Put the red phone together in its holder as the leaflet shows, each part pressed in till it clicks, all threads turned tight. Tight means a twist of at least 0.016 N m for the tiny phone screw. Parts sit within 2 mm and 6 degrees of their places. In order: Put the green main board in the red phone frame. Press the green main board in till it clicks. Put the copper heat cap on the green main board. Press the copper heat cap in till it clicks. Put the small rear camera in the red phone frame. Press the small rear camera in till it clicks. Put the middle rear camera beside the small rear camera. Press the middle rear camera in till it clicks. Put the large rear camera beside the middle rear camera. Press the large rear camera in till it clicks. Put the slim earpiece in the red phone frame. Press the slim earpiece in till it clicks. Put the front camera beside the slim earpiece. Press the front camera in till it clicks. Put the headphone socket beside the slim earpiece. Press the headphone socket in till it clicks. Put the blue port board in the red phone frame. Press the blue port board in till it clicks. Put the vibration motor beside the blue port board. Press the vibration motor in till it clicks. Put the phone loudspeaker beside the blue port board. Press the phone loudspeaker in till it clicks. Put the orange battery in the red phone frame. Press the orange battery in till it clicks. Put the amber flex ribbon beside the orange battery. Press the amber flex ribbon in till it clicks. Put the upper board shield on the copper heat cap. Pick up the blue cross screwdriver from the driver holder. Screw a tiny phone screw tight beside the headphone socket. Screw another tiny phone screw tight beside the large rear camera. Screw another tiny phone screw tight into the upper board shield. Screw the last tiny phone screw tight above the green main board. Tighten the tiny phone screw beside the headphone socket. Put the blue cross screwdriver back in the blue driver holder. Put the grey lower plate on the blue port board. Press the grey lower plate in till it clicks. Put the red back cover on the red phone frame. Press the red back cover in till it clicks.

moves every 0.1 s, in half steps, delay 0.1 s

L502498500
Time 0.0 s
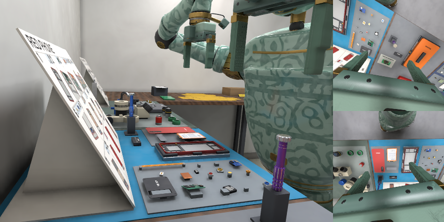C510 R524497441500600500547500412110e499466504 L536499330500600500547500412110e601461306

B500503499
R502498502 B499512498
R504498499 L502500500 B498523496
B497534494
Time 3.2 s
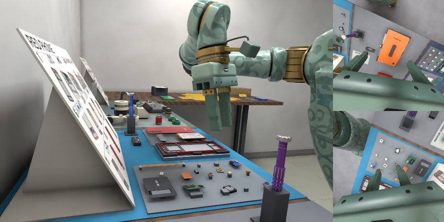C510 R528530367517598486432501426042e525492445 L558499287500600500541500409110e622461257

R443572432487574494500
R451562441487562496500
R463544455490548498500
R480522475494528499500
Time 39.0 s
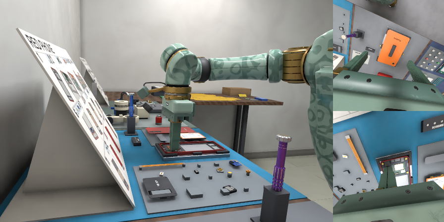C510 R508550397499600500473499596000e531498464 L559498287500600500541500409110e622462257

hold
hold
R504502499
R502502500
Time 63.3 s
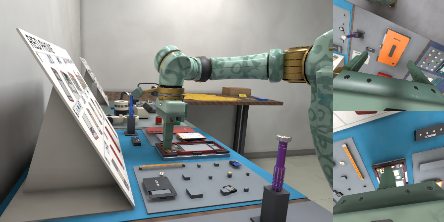C510 R503551400498600499473500596000e531498466 L559498287500600500541500409110e622462257

R500502500
hold
hold
hold
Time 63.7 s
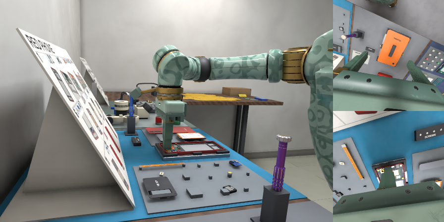C510 R503551400500600500473500596000e531498465 L559499287500600500541500409110e622462257

R502492500
R501482496500496500515
R498474476500476500500
R497472454500452500500
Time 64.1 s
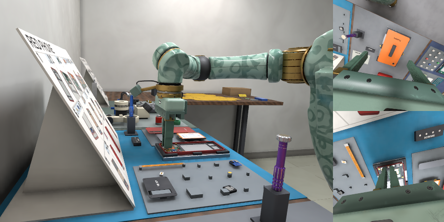C510 R503549399500600500470500595015e531497465 L558499287500600500541500409110e622462257

R496478430500428500500
R495486414500410500500
R494498406500404502500
R494510408498406500500
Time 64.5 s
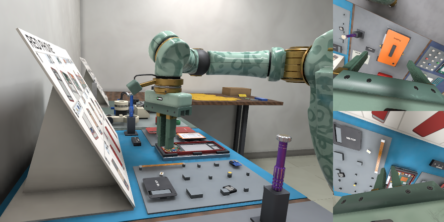C510 R501545383500600501423499564015e526492452 L558499287500600500541500409110e622461257

R496522422498418500500
R497526442498436500500
R499516468498464502500
hold
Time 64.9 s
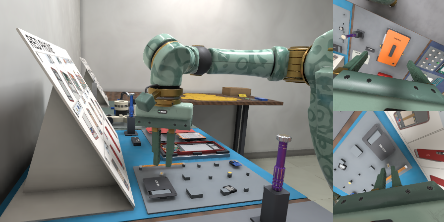C510 R500550367500600501401500514015e524491436 L558499287500600500541500409110e622461257

R500500500
hold
hold
hold
R500498502
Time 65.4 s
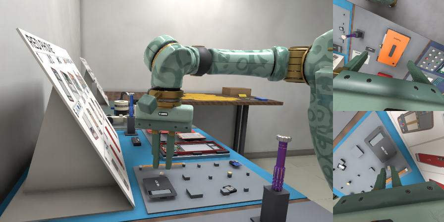C510 R500550367499600500401499513015e524491434 L559499287500600500541500409110e622462257

hold
R500498502
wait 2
R500506500
R500514500500498498500
R500516502
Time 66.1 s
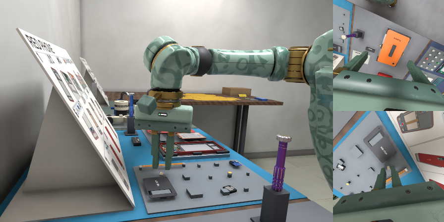C510 R500551367499600500401499513015e524492435 L559499287500600500541500409110e622462257

R502514502500500500500
R502510500
R500504500500500500497
R500500500
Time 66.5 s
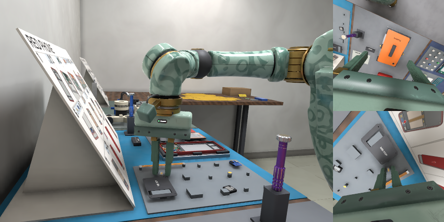C510 R500554367500600500401500512014e524493434 L559499287500600500541500409110e622462257

R502500500500500500497
hold
R502498502500500500497
hold
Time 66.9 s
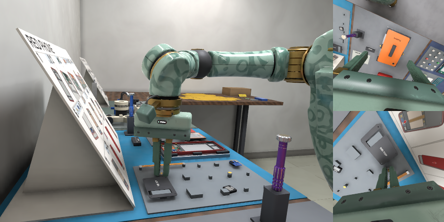C510 R500554367500600500401500512006e524494434 L558499287500600500541500409110e622462257

R500498500
hold
hold
hold
R502480502
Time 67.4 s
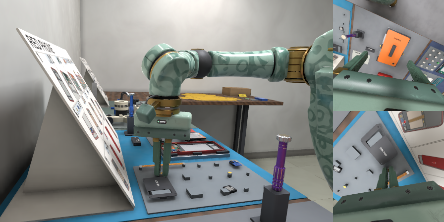C510 R500554367500600500401500512006e524494434 L558499287500600500541500409110e622462257

R501462506500504502500
R500460528500524502500
R500470557500550500500e502498554
R499478585500574498507
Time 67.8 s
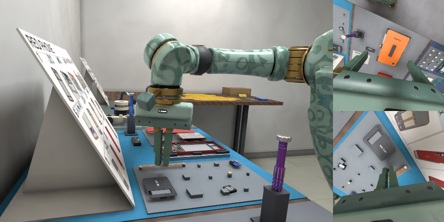C510 R500548370499600500402499520006e524490437 L559499286500600500541500409110e622462257

R500484605500588498500
R500494611502596500500
R500506609502596500500
R500516593502582500500
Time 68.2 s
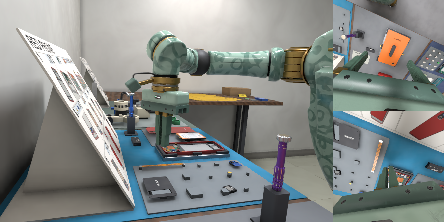C510 R500545390499600500432500573006e528492457 L559499287500600500541500409110e622462257

R501520573502562500500
R502512540500536500500
R500504514
hold
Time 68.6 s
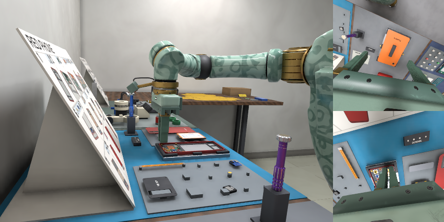C510 R500548406499600500473500596006e533495470 L558499287500600500541500409110e622462257

hold
R502502500
R502506500
R502508500
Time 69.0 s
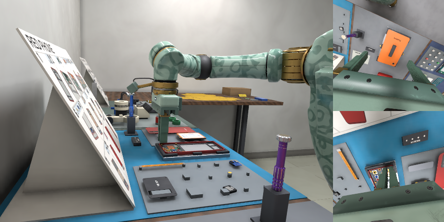C510 R500549406499600500473500596006e533496470 L558499287500600500541500409110e622462257

R500506500
R500502500
R500500500500500500510
R502500500500500500505
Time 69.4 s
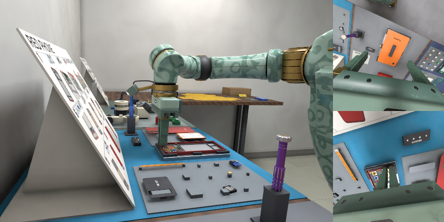C510 R500550406499600500473500596006e533496470 L558499287500600500541500409110e622462257

R502500500
hold
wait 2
R500494500
R502492500
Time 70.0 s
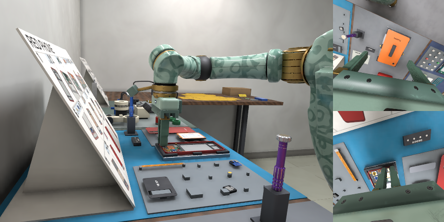C510 R500550406499600500473500596011e533496469 L558499287500600500541500409110e622462257

R506494497
R510496497500500500489
R508498499
hold
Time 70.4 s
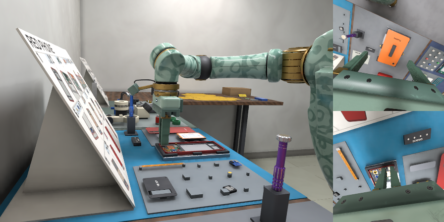C510 R501549405499600500473500596000e533496469 L558499287500600500541500409110e622462257

hold
R502502500
R502516500
R504530499
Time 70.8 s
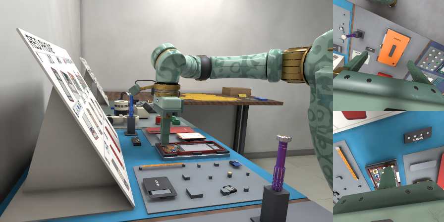C510 R501550405499600500473500596000e533496470 L559499287500600500541500409110e622462257

R504526501
hold
R502514502501500496500
R500502502
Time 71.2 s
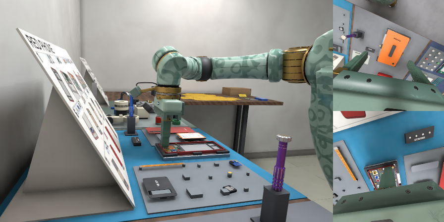C510 R501551405498600500473499596000e533497470 L559499287500600500541500409110e622462257

R500500500
hold
hold
hold
R500490500
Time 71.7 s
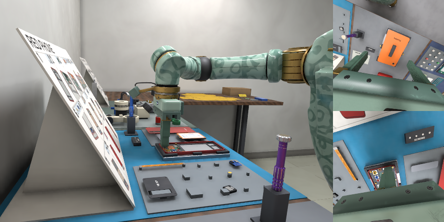C510 R501551405500600501473499596000e533497469 L559498287500600500541500409110e622462257

R506482499500500500532
R525476488
R549476477
R572478465
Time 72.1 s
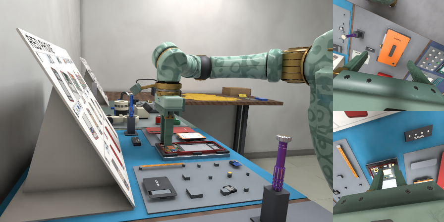C510 R503548404500600501473499596032e533496469 L558499287500600500541500409110e622462257

R587484457
R594492454
R596498453
R596506453500498498500
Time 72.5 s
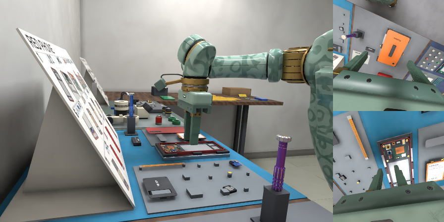C510 R521545395499600500473499596032e531496465 L559499287500600500541500409110e622461257

R592514454
R579518460
R562520469
R536514485
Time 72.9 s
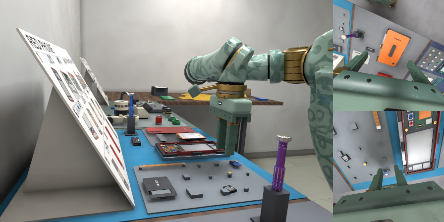C510 R539547385500600500473500596032e528500455 L559499287500600500541500409110e622462257

R514504496
hold
hold
R500506500500498500500
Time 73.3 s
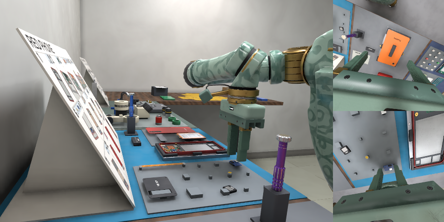C510 R544549383500600500473500596032e527502452 L558498287500600500541500409110e622461257

R500512500
R500514500
R500514500
R500510502
